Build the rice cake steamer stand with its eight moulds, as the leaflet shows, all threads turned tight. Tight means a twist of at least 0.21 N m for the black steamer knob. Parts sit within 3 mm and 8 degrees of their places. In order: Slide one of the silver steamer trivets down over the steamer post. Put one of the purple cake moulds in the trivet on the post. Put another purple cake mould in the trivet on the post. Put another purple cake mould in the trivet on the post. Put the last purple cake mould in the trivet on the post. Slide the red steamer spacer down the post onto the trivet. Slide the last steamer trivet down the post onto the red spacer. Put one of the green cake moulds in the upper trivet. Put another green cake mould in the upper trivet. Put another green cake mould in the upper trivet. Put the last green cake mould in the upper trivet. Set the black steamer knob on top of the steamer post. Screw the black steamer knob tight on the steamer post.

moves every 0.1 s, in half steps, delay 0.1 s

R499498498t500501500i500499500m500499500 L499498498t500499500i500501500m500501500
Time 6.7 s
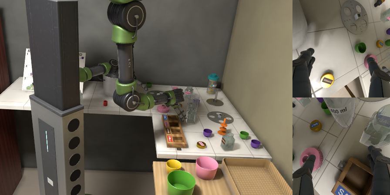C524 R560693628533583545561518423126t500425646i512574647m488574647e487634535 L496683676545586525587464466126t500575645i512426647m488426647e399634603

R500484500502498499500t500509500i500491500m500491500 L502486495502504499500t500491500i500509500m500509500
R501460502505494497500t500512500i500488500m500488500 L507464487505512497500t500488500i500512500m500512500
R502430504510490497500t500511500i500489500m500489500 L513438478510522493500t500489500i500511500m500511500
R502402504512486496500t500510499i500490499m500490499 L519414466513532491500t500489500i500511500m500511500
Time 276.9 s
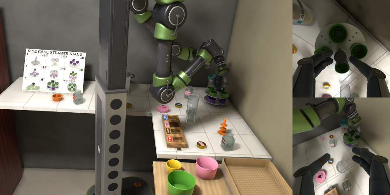C524 R590618642529564571592500461054t500464645i512535647m488535646e528634564 L641671697501600500556500417056t500537645i512464647m488464647e547609685

L476422493523504465500i500495500
L470414492530504455500
L465410491533504450500
L465410491535504449500
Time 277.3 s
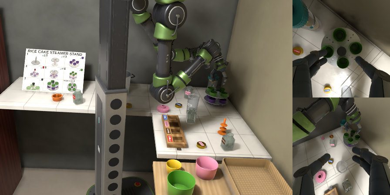C524 R590618642529564571592500462054t500464645i512535647m488535646e528634564 L638659697520597513555500416071t500544645i512457646m488457646e533620679

L467416492532504452500
L473428494529504457500
L477442494523504465500
L483456496518502473500
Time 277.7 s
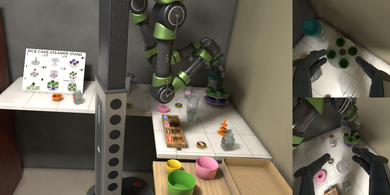C524 R590618642529564571592500462054t500464645i512535647m488535646e529634564 L634646696544586528553501415071t500544645i512456646m488457646e520627674

L488472497511502483500
hold
hold
hold
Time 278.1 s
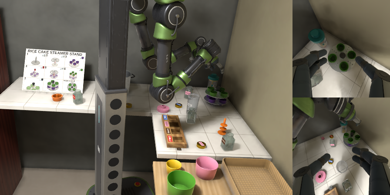C524 R590618642529564571592500462054t500464645i512535647m488535646e529634564 L632641696552579532552501415071t500544645i512456646m488457646e516629673

hold
hold
hold
hold
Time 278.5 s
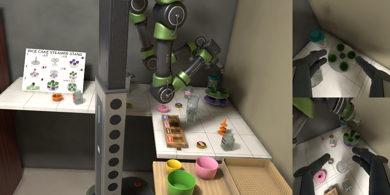C524 R590618642529564571592500462054t500464645i512535647m488535646e529634564 L633641696552579532552501415071t500544645i512456646m488457646e516629673

hold
hold
hold
hold
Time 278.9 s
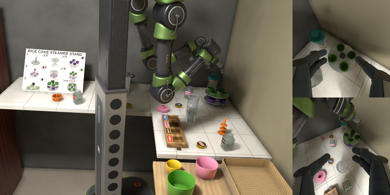C524 R590618642530564571592500462054t500464645i512535647m488535646e529634564 L632641696552579532552501415071t500544645i512456646m488457646e516629673

done
